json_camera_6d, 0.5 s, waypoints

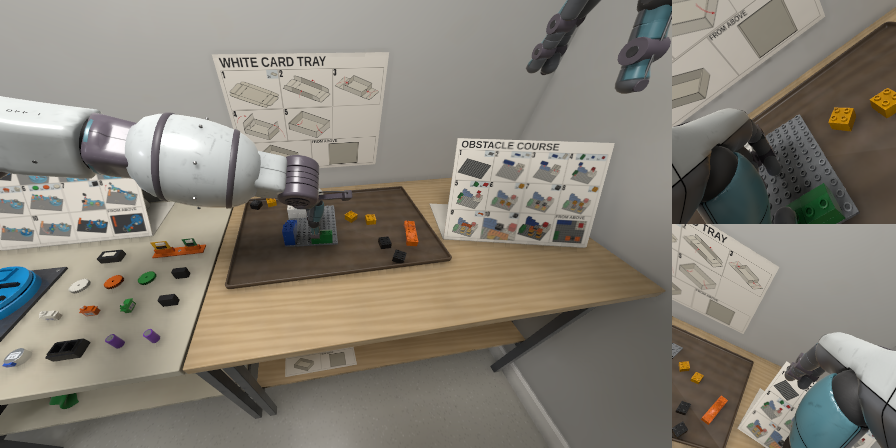R 310 -201 284, 0 75 66, 3 -66 75, 119, tips 21 -14 152, 30 130 154, 6 130 155. L -62 7 682, 0 75 66, 8 66 -75, 24, tips 24 -28 132, 25 -90 135, 8 -54 93. Base. Head 2 41. Camera 504, 0 -75 -66
{"right": {"position": [0.310, -0.201, 0.284], "rotation": [-1.000, -0.020, 0.024, 0.031, -0.659, 0.751], "gripper": 0.119, "thumb": [0.021, -0.014, 0.152], "index": [0.030, 0.130, 0.154], "middle": [0.006, 0.130, 0.155]}, "left": {"position": [-0.062, 0.007, 0.682], "rotation": [0.997, -0.053, 0.057, 0.078, 0.655, -0.752], "gripper": 0.024, "thumb": [0.024, -0.028, 0.132], "index": [0.025, -0.090, 0.135], "middle": [0.008, -0.054, 0.093]}, "base": [0.000, 0.000, 0.000], "head": [0.031, 0.720]}

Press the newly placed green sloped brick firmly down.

{"right": {"position": [0.310, -0.201, 0.286], "rotation": [-1.000, -0.020, 0.023, 0.031, -0.658, 0.753], "gripper": 0.119, "thumb": [0.021, -0.014, 0.152], "index": [0.030, 0.130, 0.154], "middle": [0.006, 0.130, 0.155]}, "left": {"position": [-0.062, 0.010, 0.686], "rotation": [0.997, -0.052, 0.060, 0.079, 0.658, -0.749], "gripper": 0.025, "thumb": [0.024, -0.026, 0.134], "index": [0.025, -0.089, 0.135], "middle": [0.008, -0.054, 0.093]}, "base": [0.000, 0.000, 0.000], "head": [0.031, 0.720]}
